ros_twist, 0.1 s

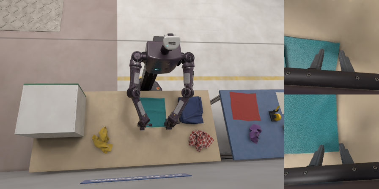R 572 -150 855, -9 9 -99, 100 0 -9, 37. L 572 106 854, -9 -8 -99, 100 0 -9, 37. Base. Camera 862 -354 2686, -33 11 -94, 5 99 10

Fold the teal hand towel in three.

right_twist: {linear: {x: 0.008, y: -0.001, z: -0.051}, angular: {x: 0.00, y: 0.00, z: 0.00}}
right_gripper: {position: 0.037}
left_twist: {linear: {x: 0.010, y: 0.007, z: -0.044}, angular: {x: 0.00, y: 0.00, z: 0.00}}
left_gripper: {position: 0.037}
cmd_vel: {linear: {x: 0.000, y: 0.000}, angular: {z: 0.00}}
